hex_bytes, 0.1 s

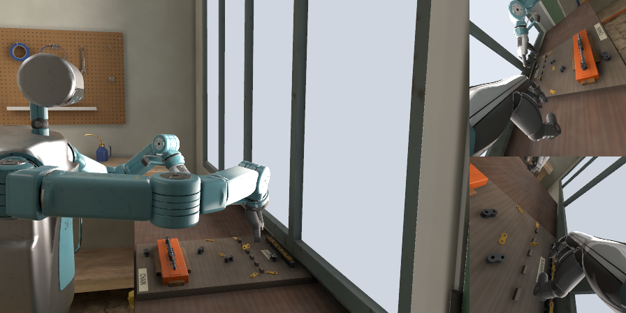R 64 373 1093, 16 99 3, 6 -4 100, 24, tips 16 20 107, 17 74 108, 6 43 74. L -159 343 1306, 0 100 0, -75 0 66, 15, tips 17 -25 106, 17 -68 108, 6 -43 74. Base. Camera 445, 0 13 99, 100 -1 0

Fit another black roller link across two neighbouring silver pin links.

7807D38447E17DA70ABE6800800800800800800800800800800800800800800800D69800800800800800800800800800800800800
